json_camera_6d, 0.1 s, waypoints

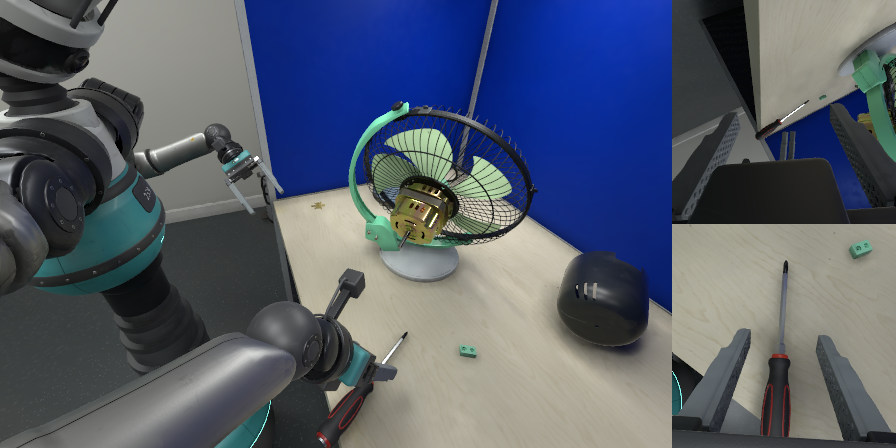R 52 203 466, 43 42 80, 76 31 -58, 58. L -183 -62 801, 61 77 -19, 79 -61 9, 80. Camera 507, -3 -81 -58
{"right": {"position": [0.052, 0.203, 0.466], "rotation": [0.489, -0.853, 0.185, 0.756, 0.308, -0.577], "gripper": 0.058}, "left": {"position": [-0.183, -0.062, 0.801], "rotation": [0.042, 0.206, 0.978, 0.790, -0.606, 0.094], "gripper": 0.080}}

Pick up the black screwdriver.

{"right": {"position": [0.046, 0.203, 0.459], "rotation": [0.424, -0.904, 0.048, 0.757, 0.325, -0.567], "gripper": 0.057}, "left": {"position": [-0.183, -0.062, 0.801], "rotation": [0.042, 0.206, 0.978, 0.790, -0.606, 0.094], "gripper": 0.080}}
